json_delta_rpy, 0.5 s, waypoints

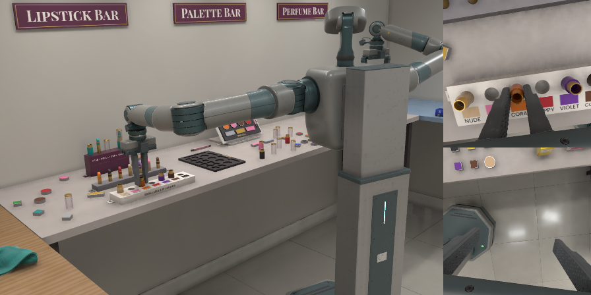R 381 -475 308, 0 0 -100, 0 -100 0, 128. L 327 736 48, 0 0 -100, 26 -97 0, 24. Base. Camera -1314 1193 622, 87 -42 -26, -45 -89 -3

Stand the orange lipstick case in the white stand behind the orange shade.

{"right": {"position": {"x": -0.3, "y": 0.0, "z": 0.3}, "rotation": {"roll": 0.0, "pitch": -0.1, "yaw": 0.0}}, "left": {"position": {"x": -0.1, "y": 0.9, "z": -4.1}, "rotation": {"roll": 0.1, "pitch": -0.1, "yaw": 0.0}, "grip": 0.00}, "base": {"forward": 0.0, "left": -0.1, "turn_left": 0.0}}
